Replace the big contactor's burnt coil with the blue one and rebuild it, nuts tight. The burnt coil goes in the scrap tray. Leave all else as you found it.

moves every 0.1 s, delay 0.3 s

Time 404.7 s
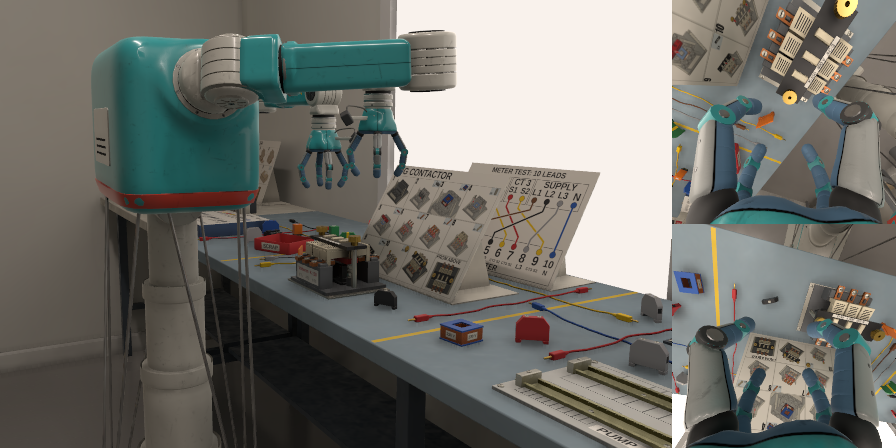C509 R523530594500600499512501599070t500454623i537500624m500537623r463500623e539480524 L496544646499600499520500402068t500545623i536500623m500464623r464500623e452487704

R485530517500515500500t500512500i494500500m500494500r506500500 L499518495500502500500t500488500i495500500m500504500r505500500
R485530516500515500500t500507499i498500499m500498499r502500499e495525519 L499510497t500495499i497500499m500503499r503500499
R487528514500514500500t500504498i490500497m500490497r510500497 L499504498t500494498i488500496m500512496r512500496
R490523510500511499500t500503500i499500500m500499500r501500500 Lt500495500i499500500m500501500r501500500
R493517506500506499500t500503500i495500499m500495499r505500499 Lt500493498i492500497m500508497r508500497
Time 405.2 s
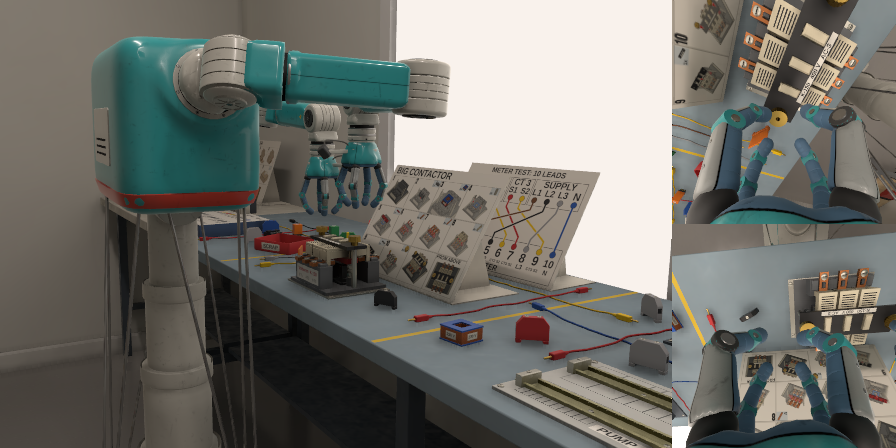C509 R515548604500600499541501591043t500470623i526500623m500526623r474500623e537492535 L495556642500600500514500401043t500530623i526500623m500474623r474500623e454495701

R496510503501503500500t500510497i488500495m500488495r512500495 Lt500500501i505500502m500495502r495500502
R498504501t500501501i502500501m500502501r498500501 Lt500500501
Rt500500501
R499498500500500500500
hold
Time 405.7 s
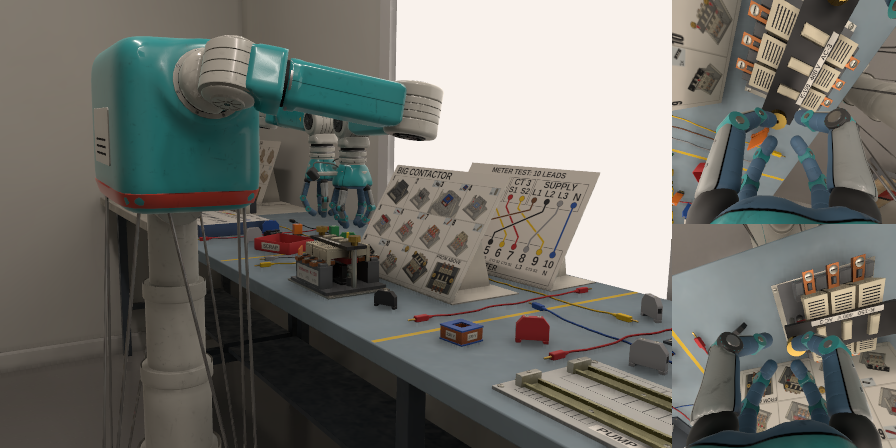C509 R512556607500600500551500586027t500477621i517500620m500517620r483500620e536497539 L495556641500600499514500401033t500525622i521500622m500479622r479500622e454495701

Ri502500500m500502500r498500500
hold
hold
hold
hold
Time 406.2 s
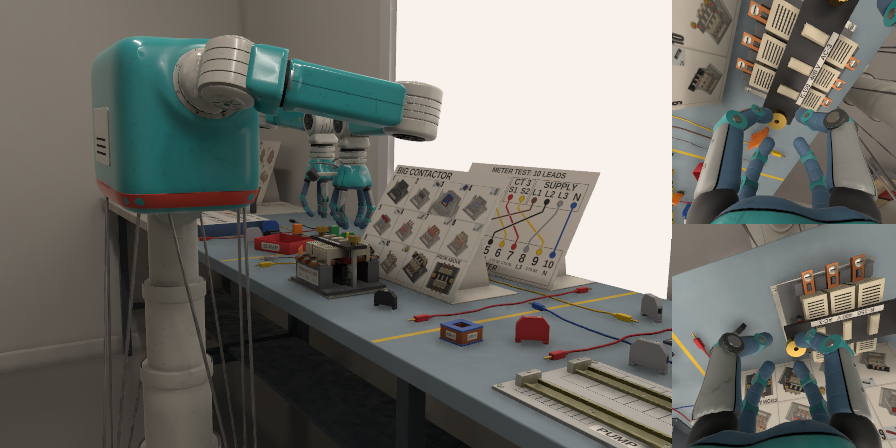C509 R512556607500600500551500586037t500474623i525500623m500525623r475500623e536498539 L495556641500600499514500401037t500526623i525500623m500475623r475500623e454495701

R499498499 L499497500
hold
R499498499
hold
L499499499
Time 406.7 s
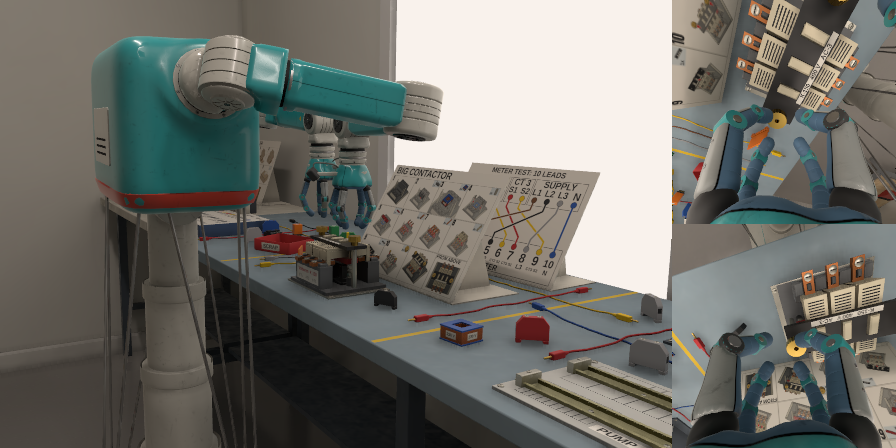C509 R512556607500600500551500586037t500474623i525500623m500525623r475500623e536498539 L495556642500600499514499401037t500526623i525500623m500475623r475500623e454495701

hold
R500499501 L499500501
R500500503500499500500 L499502502
R500501505 L499503503
R500502505500499500500 L499504503500499500500
